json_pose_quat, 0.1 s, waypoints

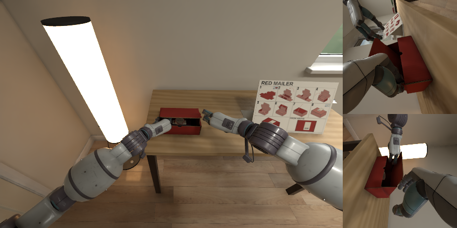R 674 -215 949, 81 -10 -57, 29 92 25, 57, tips 21 20 153, 30 97 155, 6 97 155. L 745 54 878, 93 9 -35, -16 97 -18, 2, tips 19 -41 153, 30 -58 153, 7 -70 153. Base. Head 0 43. Camera 214 0 1411, 73 0 -68, 0 -100 0
{"right": {"position": [0.674, -0.215, 0.949], "rotation": [0.460, 0.190, 0.866, 0.044], "gripper": 0.057, "thumb": [0.021, 0.020, 0.153], "index": [0.030, 0.097, 0.155], "middle": [0.006, 0.097, 0.155]}, "left": {"position": [0.745, 0.054, 0.878], "rotation": [0.568, -0.116, 0.814, -0.028], "gripper": 0.002, "thumb": [0.019, -0.041, 0.153], "index": [0.030, -0.058, 0.153], "middle": [0.007, -0.070, 0.153]}, "base": [0.000, 0.000, 0.000], "head": [0.000, 0.751]}

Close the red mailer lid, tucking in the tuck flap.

{"right": {"position": [0.675, -0.215, 0.985], "rotation": [0.355, 0.241, 0.901, 0.072], "gripper": 0.083, "thumb": [0.021, 0.005, 0.153], "index": [0.030, 0.111, 0.155], "middle": [0.006, 0.111, 0.155]}, "left": {"position": [0.746, 0.054, 0.878], "rotation": [0.564, -0.116, 0.817, -0.028], "gripper": 0.000, "thumb": [0.022, -0.054, 0.150], "index": [0.029, -0.047, 0.148]}, "head": [0.008, 0.763]}
